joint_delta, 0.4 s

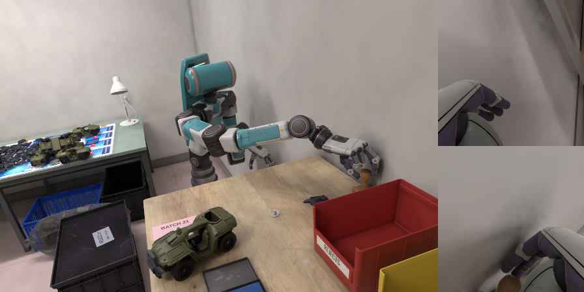R joints 110 40 -76 46 55 -41 27, 876 -423 944, 49 -11 -86, 84 -19 51, 36, tips 14 20 122, 24 70 123, 6 71 123, -8 29 67, -17 31 58. L joints 19 -2 -49 140 -29 -115 30, 382 -18 659, 0 0 -100, -100 0 0, 93, tips 15 10 122, 21 -103 119, 4 -105 123, -13 -106 119, -28 -102 98. Torso joints 160. Camera 909 -1239 1403, -48 77 -41, 87 48 -12

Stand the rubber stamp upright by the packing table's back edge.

R500501500501498500502504t501500501i500506500m500503500r499502507l500501509 L499500498501499500500500
